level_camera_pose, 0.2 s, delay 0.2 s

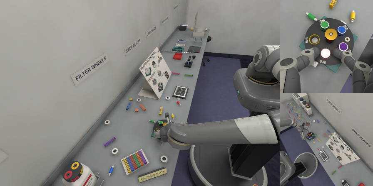R 89 688 480, -8 78 62, 99 0 14, 32, tips 0 -29 176, 30 124 158, 0 27 179, -30 122 160. Camera 744, -6 62 78, 100 9 0
R522672370492578562599500514032t500500500i500500500m500500500r500500500

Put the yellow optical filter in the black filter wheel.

R513660379490579560599500516036t500498500i500501499m500502500r500504497
